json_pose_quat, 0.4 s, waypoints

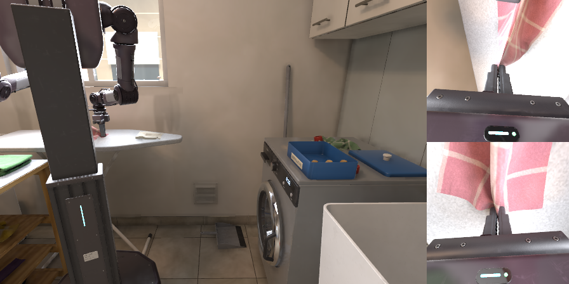R 483 -86 50, 0 0 -100, 93 -38 0, 3. L 583 84 180, 38 -1 -93, -81 48 -34, 2. Base. Camera -967 -122 407, 86 -41 -30, -43 -90 0
{"right": {"position": [0.483, -0.086, 0.050], "rotation": [0.001, -0.829, -0.559, 0.002], "gripper": 0.003}, "left": {"position": [0.583, 0.084, 0.180], "rotation": [0.161, -0.499, 0.845, -0.103], "gripper": 0.002}, "base": [0.000, 0.000, 0.000]}

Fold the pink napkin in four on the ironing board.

{"right": {"position": [0.479, -0.099, 0.104], "rotation": [-0.031, -0.833, -0.550, -0.059], "gripper": 0.005}, "left": {"rotation": [0.162, -0.499, 0.845, -0.104], "gripper": 0.004}}
